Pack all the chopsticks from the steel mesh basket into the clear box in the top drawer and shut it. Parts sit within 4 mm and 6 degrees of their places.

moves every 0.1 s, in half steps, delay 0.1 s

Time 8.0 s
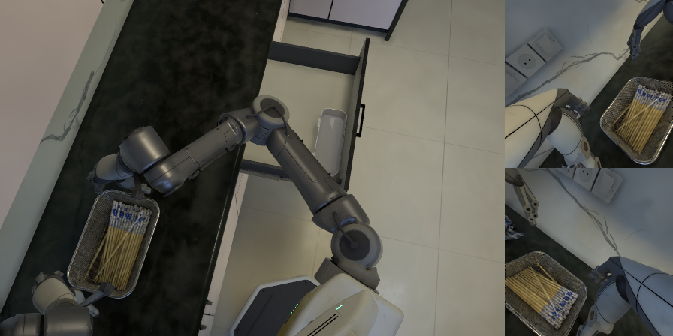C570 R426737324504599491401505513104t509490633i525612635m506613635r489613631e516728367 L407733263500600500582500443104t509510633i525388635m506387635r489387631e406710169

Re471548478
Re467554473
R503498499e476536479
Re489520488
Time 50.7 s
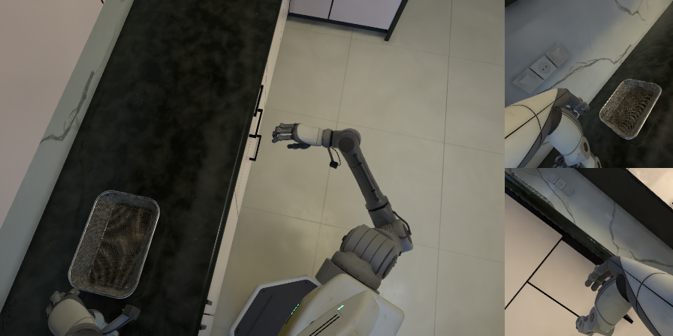C570 R535823395438577515425436518057t513514634i525587635m506587636r489588631e617811306 L424717252500600500582500443104t509510633i525388635m506387635r489387631e412696162

hold
hold
hold
hold
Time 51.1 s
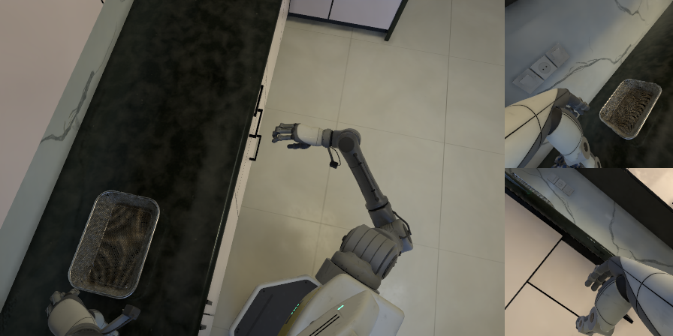C570 R535823395438577515425436518057t513514634i525587635m506587636r489588631e617811306 L424717252500600500582500443104t509510633i525388635m506387635r489387631e412696162

done
